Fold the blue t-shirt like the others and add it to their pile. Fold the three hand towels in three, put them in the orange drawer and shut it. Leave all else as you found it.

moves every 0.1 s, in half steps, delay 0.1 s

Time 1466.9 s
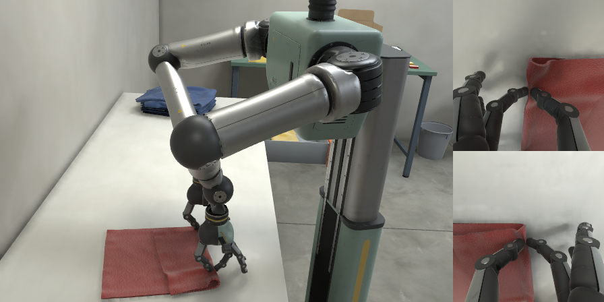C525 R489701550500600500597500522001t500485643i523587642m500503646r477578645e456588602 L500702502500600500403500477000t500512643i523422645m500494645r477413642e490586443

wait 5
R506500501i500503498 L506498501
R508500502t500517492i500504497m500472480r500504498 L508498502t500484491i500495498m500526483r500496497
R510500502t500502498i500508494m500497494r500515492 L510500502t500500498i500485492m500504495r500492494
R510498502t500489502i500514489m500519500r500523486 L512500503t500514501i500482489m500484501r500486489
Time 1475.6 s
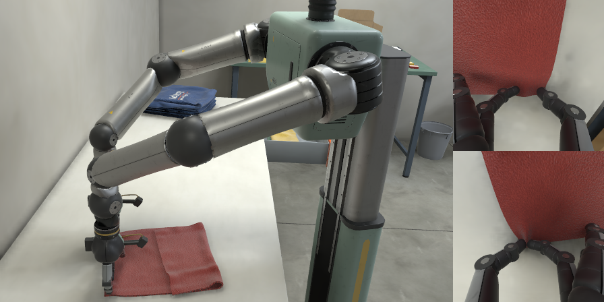C525 R422705537500600500511500401000t500488641i523593637m500505640r477594637e457592589 L434705487499600500511500401027t500522645i523399630m500478646r477397629e487591454

R503500497t500519491i500493504m500476487 L503504503t500495500m500505500
R503500497i500493504 Lt500495500
R503500495i500493504 L503504503t500495500m500504500
Rt500520491i500494503m500475486 Lt500495500m500504500
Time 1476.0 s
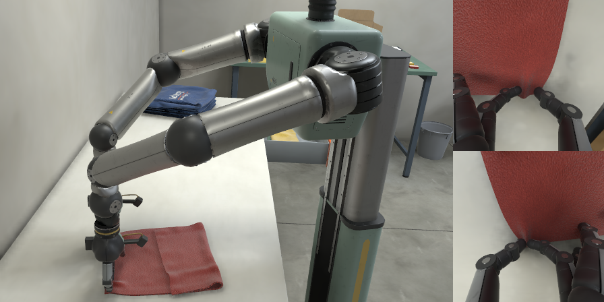C525 R422705537500600500511500401000t500488642i523584642m500505641r477585642e457592589 L434705487499600500511500401019t500517645i523399630m500481646r477397629e487591454

R503502497t500520490i500495502 L503504503t500495500m500504500
R503502497t500521490m500475485 Lt500495500m500504500
R503502495i500497501m500474484 L501504502t500495500
Lt500495500m500504500
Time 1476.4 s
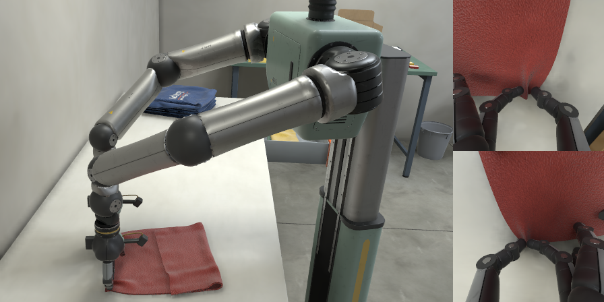C525 R422704536500600500511500401000t500488642i523580644m500504641r477585642e457592588 L433705488499600499511499401010t500513645i523399630m500485646r477397629e486591455

Rt500522489 Lt500495500
Lt500500499m500504501
Lt500501500m500505500
Lt500494498i500499499m500507498r500500501
Lt500484493i500501501m500521490r500505504
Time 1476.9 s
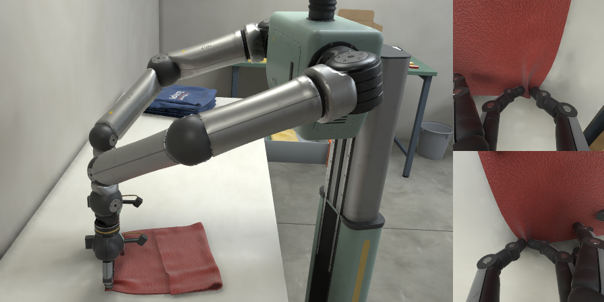C525 R422704536500600500511500401000t500488643i523579644m500505642r477585642e457592588 L433705489499600500511500401007t500512645i523399630m500487647r477397629e486591455

Lt500474487i500504504m500533480r500506505
Lt500474485i500507506m500536476r500509507
Li500508506m500536477r500506504
Lr500503502
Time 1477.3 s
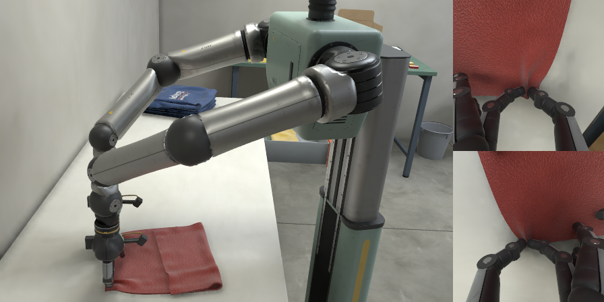C525 R422704536500600500511500401000t500488643i523579644m500505642r477585642e457592588 L433705488499600500511500401002t500507644i523404635m500488646r477408638e486591456

Li500506504r500501501
Li500506504
Rm500474484r500505497 Li500507504
R504502501t500513494i500505498m500484492r500508495 Lr500499499
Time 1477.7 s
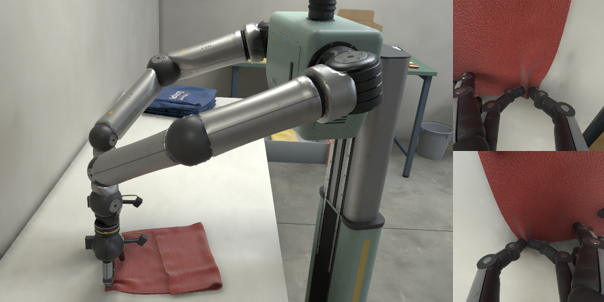C525 R422704536500600500511500401000t500488643i523579644m500505642r477585642e457592588 L433705488499600500511500401002t500507644i523411640m500488646r477412640e486591456

R503502503t500496500i500513493m500506501r500514490 Li500504502
R501502504t500484502i500519489m500522505r500509493 Li500505502
R501502506t500481502i500516489m500525505r500506495 Li500505502r500502501
R501502506t500479502i500513490m500525504r500504497 Li500505502r500504502
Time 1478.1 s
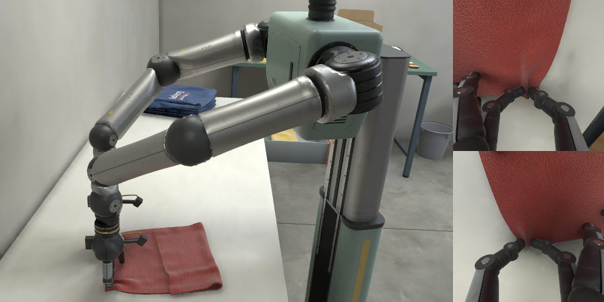C525 R422704536500600500511500401014t500483643i523593637m500514644r477595636e457592588 L433705488499600500511500401001t500507644i523418643m500488646r477411640e486591455

Rt500482502i500506495m500519502r500506495 Li500504502
R503504505t500485501i500504496m500516501r500506495 Lr500504502
R503504507t500488501i500504496m500514501 Lr500504502
Rt500501500r500504497 Lr500504502
